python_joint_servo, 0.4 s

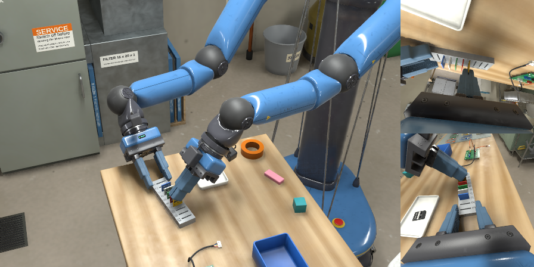R joints 21 35 65 57 -84 105, 710 -253 870, 48 71 -51, 83 -56 0, 39. L joints -29 54 44 4 -56 -6, 758 -175 900, 56 -37 -74, 56 83 0, 1. Torso joints 578. Camera 1456 204 1707, -71 -33 -62, -43 90 1
right.servo_j([0.359, 0.613, 1.131, 0.997, -1.459, 1.840])
right.gripper.move(0.039)
left.servo_j([-0.508, 0.939, 0.775, 0.065, -0.985, -0.098])
left.gripper.move(0.001)
torso.move(0.578)

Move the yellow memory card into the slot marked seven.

right.servo_j([0.357, 0.615, 1.127, 0.986, -1.459, 1.841])
right.gripper.move(0.026)
left.servo_j([-0.506, 0.942, 0.735, 0.067, -0.949, -0.102])
left.gripper.move(0.000)
